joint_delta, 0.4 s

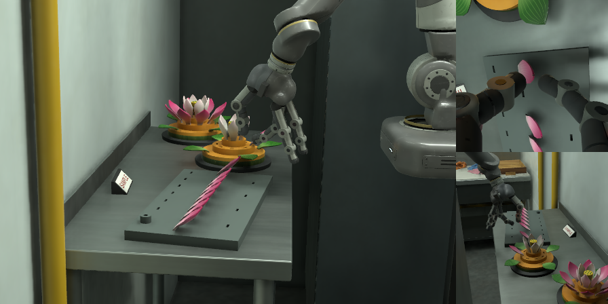R joints 5 1 19 137 -51 38 -120, 479 2 131, 33 -28 -90, -85 33 -41, 13, tips 0 -19 176, 30 124 157, 0 17 179, -30 125 157. Torso joints 728. Base. Camera 497 1747 527, 2 -97 -25, -100 -3 2

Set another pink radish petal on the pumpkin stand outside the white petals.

R502533491514458416504501t500501500i500499501m500500500r500500500 B500500500
